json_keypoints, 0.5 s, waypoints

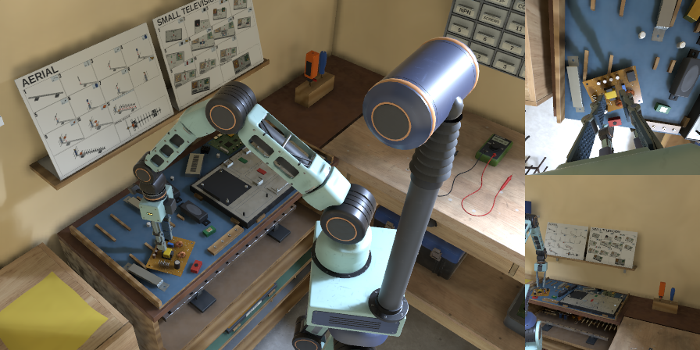R 539 -130 87, -4 2 -100, -13 -99 -2, 32. Base. Camera 126 856 1299, 9 -73 -68, -99 -14 1
{"arm": {"points": [543.5, -132.8, 206.8, 542.6, -104.4, 87.3, 535.6, -155.9, 86.4]}, "base": [0.0, 0.0, 0.000]}

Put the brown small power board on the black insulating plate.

{"arm": {"points": [538.9, -125.0, 206.6, 538.6, -98.1, 86.8, 533.4, -149.9, 86.5]}}
